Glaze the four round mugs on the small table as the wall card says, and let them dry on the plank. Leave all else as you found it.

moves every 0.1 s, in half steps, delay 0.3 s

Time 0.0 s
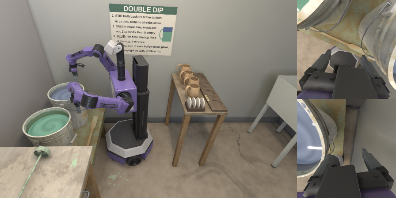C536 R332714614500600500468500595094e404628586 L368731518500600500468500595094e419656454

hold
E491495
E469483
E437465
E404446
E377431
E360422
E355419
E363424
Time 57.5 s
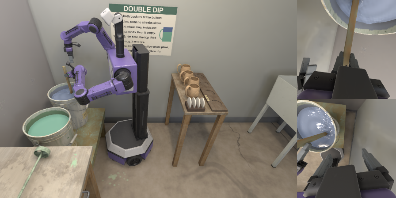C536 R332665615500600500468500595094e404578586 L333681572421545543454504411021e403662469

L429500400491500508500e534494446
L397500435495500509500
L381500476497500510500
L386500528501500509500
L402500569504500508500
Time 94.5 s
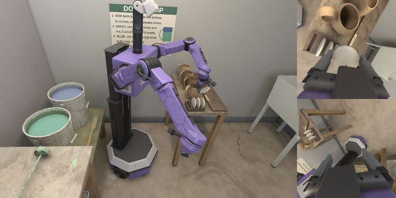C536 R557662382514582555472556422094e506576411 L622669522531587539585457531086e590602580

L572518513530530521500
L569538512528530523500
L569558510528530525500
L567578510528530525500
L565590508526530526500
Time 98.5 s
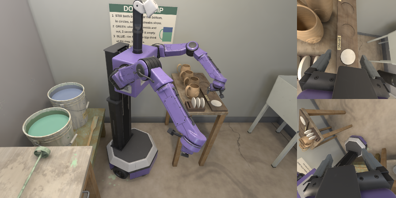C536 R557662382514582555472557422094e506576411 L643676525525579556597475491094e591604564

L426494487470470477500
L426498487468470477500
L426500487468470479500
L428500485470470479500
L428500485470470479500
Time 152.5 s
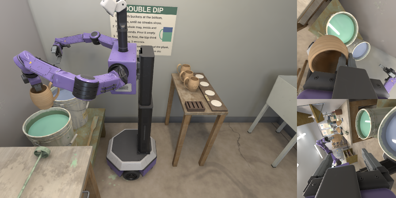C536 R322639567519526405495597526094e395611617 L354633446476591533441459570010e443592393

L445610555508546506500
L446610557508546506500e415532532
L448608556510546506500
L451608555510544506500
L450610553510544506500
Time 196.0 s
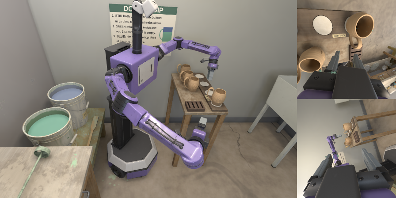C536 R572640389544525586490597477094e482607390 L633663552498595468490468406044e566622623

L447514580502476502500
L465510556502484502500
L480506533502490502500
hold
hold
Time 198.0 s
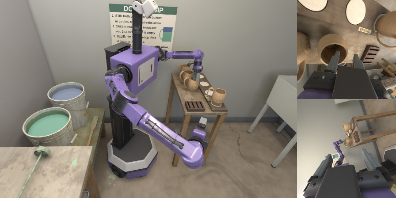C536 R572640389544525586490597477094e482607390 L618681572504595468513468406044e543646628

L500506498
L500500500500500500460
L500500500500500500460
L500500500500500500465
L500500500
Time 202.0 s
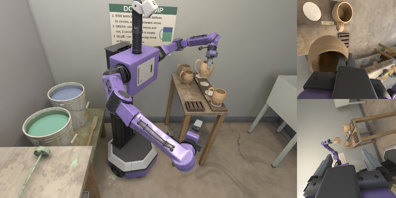C536 R564640383549525584489597478094e474607390 L623634536494592462490461408010e575615615

R496500499 B500500452
B500500448
B500500444
B500500441
B500500437
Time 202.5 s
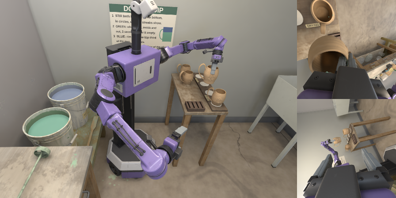C536 R543640372561525575486597479094e455607392 L624634514489592463476461411010e588615600

B500500433
B500500430
L497496500 B500500427
B500500424
B500500421
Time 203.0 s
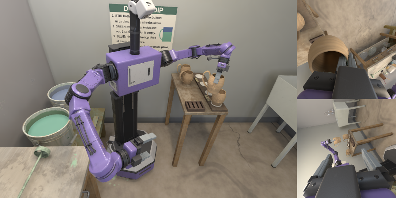C536 R508640361576525560481597483094e427607400 L619634481481592466457461418010e603615573

R497500500 B501500420
B501500418
B500500416
B500500413
R498498503 B500500412
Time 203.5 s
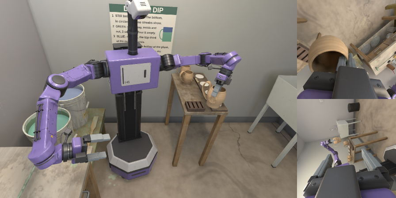C536 R462640359590525536477597489094e395607419 L602634443472592473436461434010e613615536

B500500412
B500500412
B500500411
B500500411
B500500411
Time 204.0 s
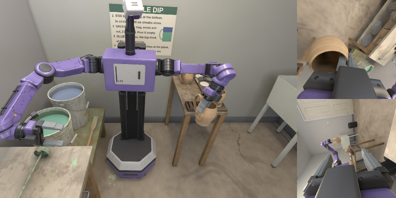C536 R412640372597525506475597497094e368607450 L572634408465592483418461457010e611615492

B500500412
B500500412
B500500414
B500500415
B500500417
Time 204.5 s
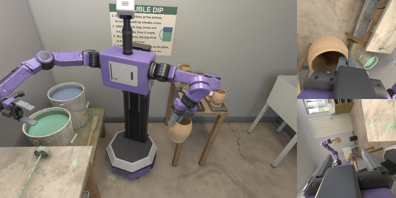C536 R368640401593525475475597505094e351607489 L530634384462592495409461486010e595615451

B500500418
B500500421
B500500424
B500500427
B500500429
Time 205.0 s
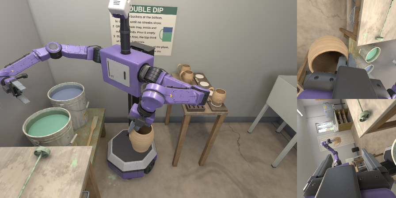C536 R334640445579525445479597513094e348607538 L481634374462592509409461517010e562615413

B500500433
B500500436
B500500440
R502498499 B500500443
B500500448
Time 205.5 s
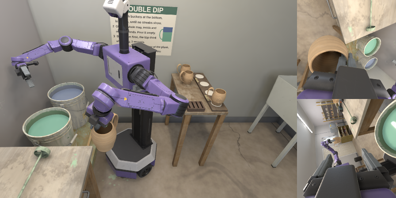C536 R320640482564525427482597518094e355607564 L447634377465592517416461538010e537615398

B500500452
L503498500 B500500456
B501500461
R500500500 B501500466
B500500470
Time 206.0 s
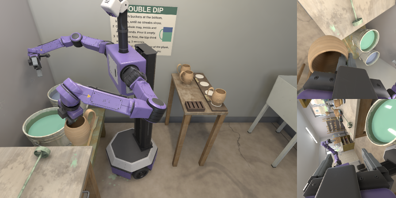C536 R316640514548525416486597521094e367607588 L418634387470592524426461555010e511615388

R501500498 L501498498 B499500474
B500500480
B500500485
R500500497 L504498498 B500500490
B500500494
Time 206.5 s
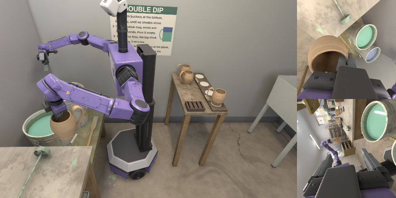C536 R316640535536525410489597522094e377607603 L401634395473592528434461564010e493615385

L503496500
B500500499
B500500497
B500500495
B500500493
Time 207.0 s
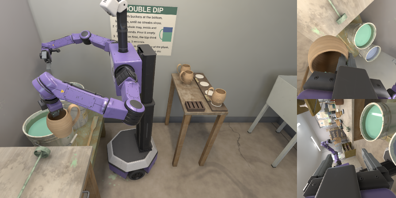C536 R317640539534525409490597523094e379607605 L398634397474592529435461566010e490615384

B500500491
B500500489
B500500488
B500500488
B500500486
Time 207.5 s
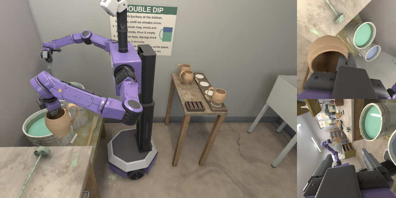C536 R317640542532525409490597523094e380607606 L396634399474592529437461567010e488615384

B500500485
B500500484
B500500484
B500500483
B500500482
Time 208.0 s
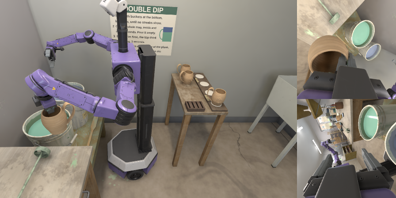C536 R319640550528525407491597523094e385607611 L390634403476592530440461570010e481615384

B500500482
B500500482
B500500482
B500500482
B500500483
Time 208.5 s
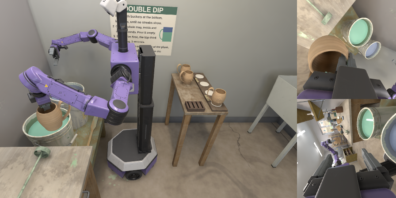C536 R321640560522525406493597524094e391607617 L383634409478592532445461574010e472615384

B500500484
B500500484
B500500485
B500500486
B500500488
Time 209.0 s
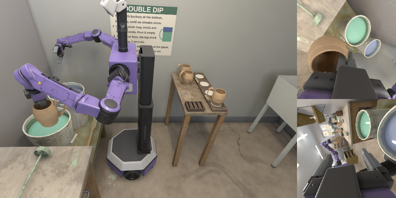C536 R324640570515525404494597524094e397607622 L376634415480592533449461577010e463615385

B500500489
B500500490
B500500491
B500500493
B500500495
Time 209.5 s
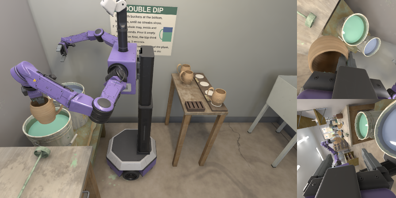C536 R327640578510525404496597525094e403607627 L370634421482592534454461580010e456615386

hold
B500500499
B500500499
B500500498
B500500496
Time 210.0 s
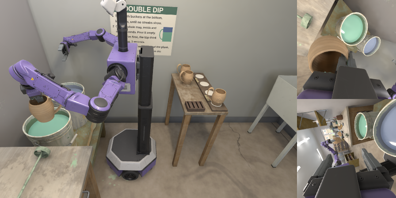C536 R328640581508525404496597525094e405607628 L368634423482592535455461581010e454615386

B500500495
B500500493
B500500493
B500500492
B500500492
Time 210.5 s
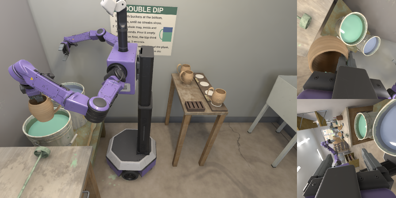C536 R328640583508525403496597525094e406607629 L367634424483592535456461581010e452615386

B500500491
B500500492
B500500493
B500500495
B500500496
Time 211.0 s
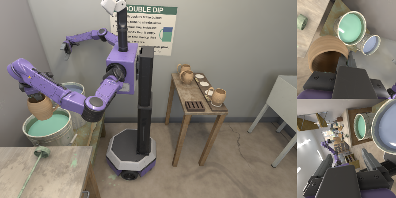C536 R330640587505525403497597525094e409607631 L365634427484592535458461582010e448615387

hold
hold
hold
hold
hold
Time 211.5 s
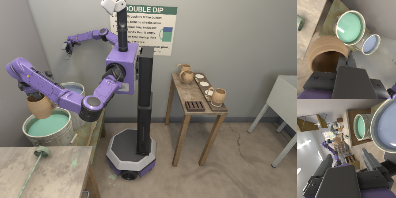C536 R331640589503525403498597525094e411607632 L363634429484592536460461583010e446615388

hold
hold
hold
hold
hold
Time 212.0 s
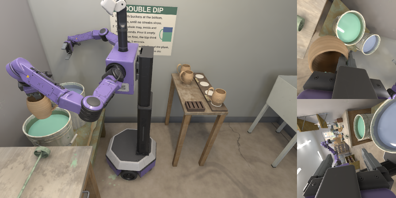C536 R331640589503525403498597525094e411607632 L363634429484592536460461583010e446615388

hold
hold
hold
hold
hold
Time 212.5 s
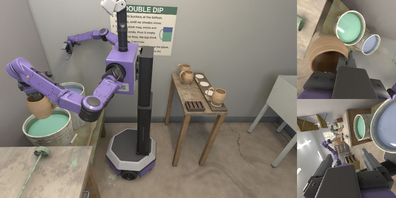C536 R331640589503525403498597525094e411607632 L363634429484592536460461583010e446615387

hold
hold
hold
R501496475504500501500 L481526528502508501500
R503492449506498500500 L460556555506516502500
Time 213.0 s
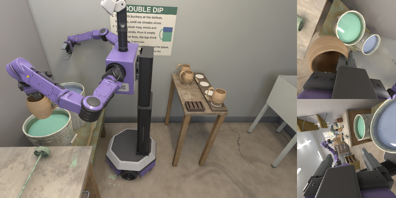C536 R331640589503525403498597525094e411607632 L363634429484592536460461583010e446615387

R502490425509498499500 L443580577508520502500
R500490418511498499500 L438588579510522503500
R500490416511498499500 L436590579510522503500
R502488419510498501500 L438590579510524503500
R504488420510498501500 L439588582510522503500
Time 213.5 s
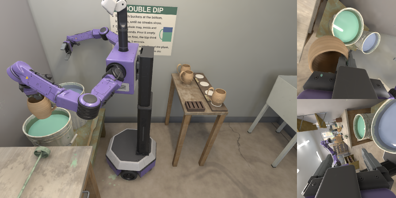C536 R332639583504528404498596528094e411604631 L358641436486591539466459584010e442612388

R501488421510498501500 L439588582510522503500
R502490419511498499500 L439590582510522503500
R502488419511498499500 L441592578509522505500e409512552
R501488421511498499500 L447596572509520505500e418530550
R503488421511498499500 L455600559509516505500e429538547
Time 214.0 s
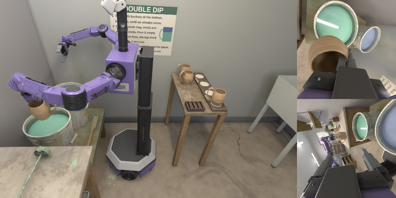C536 R332637564505536407497593536094e409596626 L343662455493587549483451585010e422606397

R503488423508498500500 L468610543507510504500e444546539
R503488430508498500500 L479618527505506506500
R502492444506498500500 L490628514503502505500
R502494461 L496632507503500505500
R502496480 L499634502503498505500
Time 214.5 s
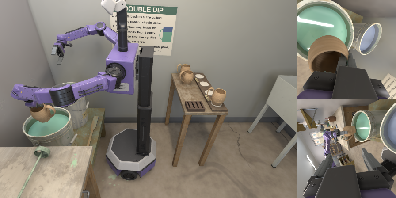C536 R332635548507542410497591542094e407592620 L333681467497583555495445583010e409612405

R502496492502500501500 L500634500502496507500
R502498499 L500632500
L501628498498498506500e486574531
L501618496490498505500
L502606494481498507500
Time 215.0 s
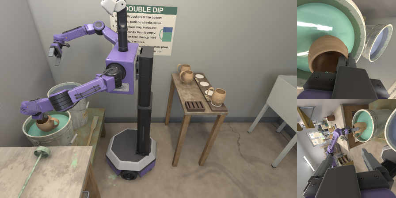C536 R332634540508545411497589545094e405590616 L332709469493581558498442582010e404624410

L502590494471498506500
L502578492463498505500
L503564490459498504500
L503556490461498505500
L502542492470500503500
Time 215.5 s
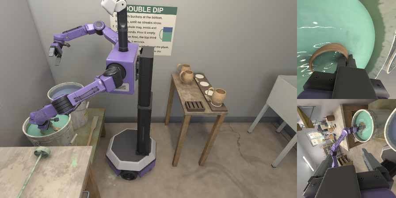C536 R332633540507546411496589546094e405589616 L331733469488586550500450586010e400634417

R498500499 L502532494479500502500
L501518496489500501500
hold
hold
hold
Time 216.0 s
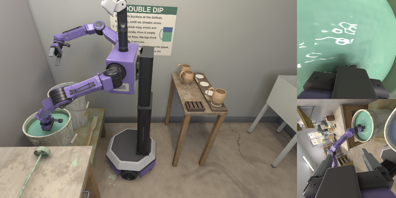C536 R332633540507546411496589545094e405590616 L331743467484596525501475597010e392630428

hold
hold
hold
hold
hold
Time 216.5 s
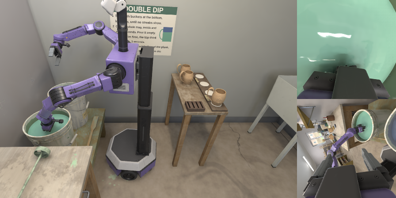C536 R332633540508546411497589546094e405590616 L331744467484596524501475597010e392631428

hold
hold
hold
hold
hold
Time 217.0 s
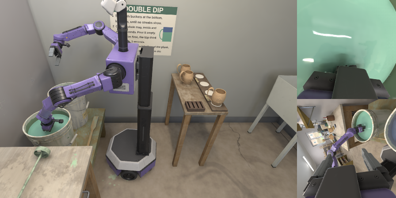C536 R332633540508546411497589546094e405590616 L331744467484596524501476597010e392631428

hold
hold
hold
hold
hold
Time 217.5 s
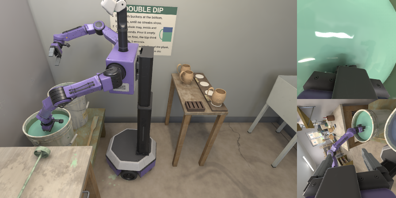C536 R332633540508546411497589546094e405590616 L331744467484596524501476597010e392631428

hold
hold
hold
hold
hold
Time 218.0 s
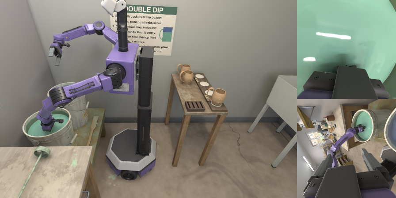C536 R332633540508546411497589546094e405590616 L331744467484596524501476597010e392631428

hold
hold
hold
hold
hold
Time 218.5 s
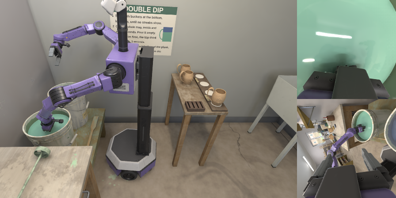C536 R332633540508546411497589546094e405590616 L331744467484596524501476597010e392631428

hold
hold
hold
hold
L501490502513500498500
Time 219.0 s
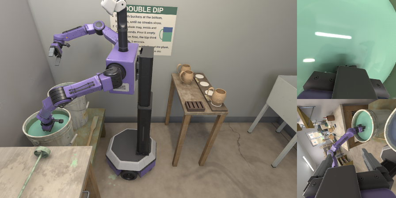C536 R332633540508546411497589546094e405590616 L331744467484596524501476597010e392631428

L502482507529500494500
L502472507540500493500
L500470506542500494500
L499466504542502494500
L500464506542502494500
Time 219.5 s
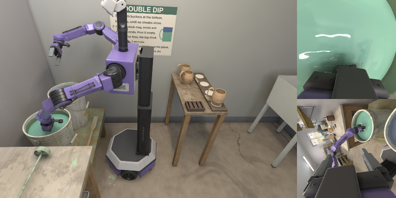C536 R332633540508546411497589545094e405590616 L331743467486594531501469595010e394633425

L500458506544502494500
L500452506544502494500
L500444506544502494500
L500438506541504496500
L500436508540504498500e514522496
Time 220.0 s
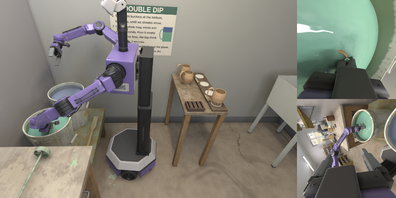C536 R332633540508546411497589545094e405590616 L332736469491580559499440580010e401641418

L500436506540502498500
L501440504538502499500
L499444504534502500500
L499448504529502501500
L499450504527500502500
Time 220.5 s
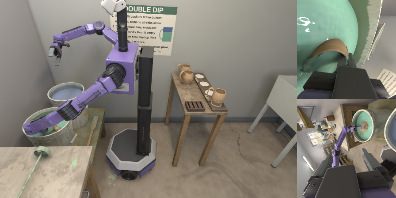C536 R332633540508546411497589545094e405589616 L332723471495558582498418558010e404645417

L501452504525500501500
L501452504525500501500
L501450504527500502500
L501450504527500502500
L500452506527500502500
